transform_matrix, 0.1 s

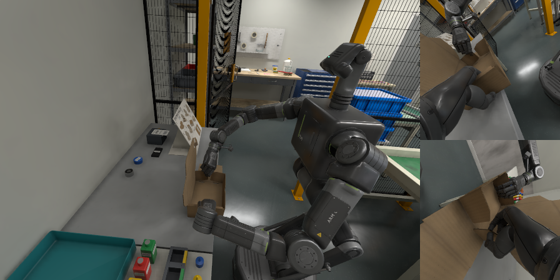R 496 -81 850, 46 9 -88, -19 98 0, 0, tips 16 37 106, 19 50 108, 7 45 63, -10 43 56, -22 42 51. L 448 161 817, 0 -22 -98, 2 98 -22, 3, tips 17 -41 121, 21 -59 124, 4 -60 123, -12 -60 121, -28 -68 109. Base. Camera 451 715 1523, 3 -87 -49, -100 -6 5
right matrix: -0.869 -0.186 0.458 0.496 -0.165 0.983 0.087 -0.081 -0.466 0.000 -0.885 0.850; gripper: 0.000; thumb: 0.016 0.037 0.106; index: 0.019 0.050 0.108; middle: 0.007 0.045 0.063; ring: -0.010 0.043 0.056; little: -0.022 0.042 0.051
left matrix: -1.000 0.016 0.000 0.448 0.016 0.976 -0.216 0.161 -0.004 -0.216 -0.976 0.817; gripper: 0.003; thumb: 0.017 -0.041 0.121; index: 0.021 -0.059 0.124; middle: 0.004 -0.060 0.123; ring: -0.012 -0.060 0.121; little: -0.028 -0.068 0.109
base: 0.000 0.000 0.000

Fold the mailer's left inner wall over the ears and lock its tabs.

right matrix: -0.870 -0.185 0.457 0.497 -0.164 0.983 0.084 -0.081 -0.465 -0.002 -0.885 0.848; thumb: 0.019 0.051 0.096; index: 0.022 0.037 0.099; middle: 0.007 0.044 0.063; little: -0.021 0.041 0.051
left matrix: -1.000 -0.020 0.002 0.450 -0.020 0.990 -0.143 0.159 0.001 -0.143 -0.990 0.820; gripper: 0.000; thumb: 0.021 -0.072 0.104; index: 0.020 -0.041 0.116; middle: 0.005 -0.054 0.120; ring: -0.012 -0.056 0.120; little: -0.027 -0.065 0.109
